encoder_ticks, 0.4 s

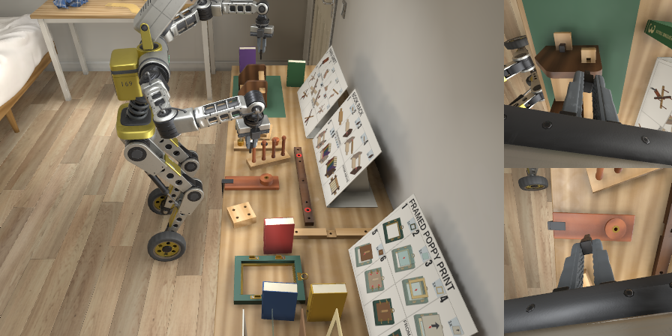R joints 110 84 -97 82 104 -104 -93, 373 -500 207, -1 23 -97, 100 7 0, 13. L joints 109 30 -110 51 113 -92 -95, 578 268 219, -3 -6 -100, 91 -41 0, 13. Torso joints 357. Base. Camera 153 -1630 1068, 15 75 -65, 98 -19 0
3296,3009,947,2982,3230,866,985,13,3285,2391,797,2633,3331,996,963,13,357,0,0,2048

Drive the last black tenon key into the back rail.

3302,2938,924,3112,3281,945,1208,0,3248,2418,788,2681,3313,1059,1131,0,358,0,0,2048
